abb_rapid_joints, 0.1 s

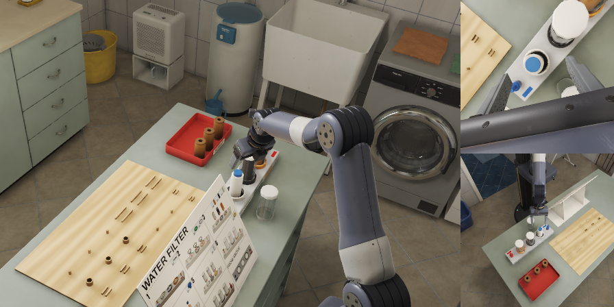R joints 40 45 72 1 41 -7, 528 -385 190, 29 -23 -93, -55 -83 3, 80. Torso joints 592. Base. Camera 150 755 1198, 27 -72 -64, -90 -43 10
MoveAbsJ [39.7,45.0,71.9,0.8,41.1,-7.2], vmax, fine, tool0;
g_MoveTo 79.7;
Set_torso [591.7];
Set_base [0.0,0.0,0.0];

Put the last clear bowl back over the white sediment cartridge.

MoveAbsJ [41.4,45.3,71.7,1.7,46.1,-17.2], vmax, fine, tool0;
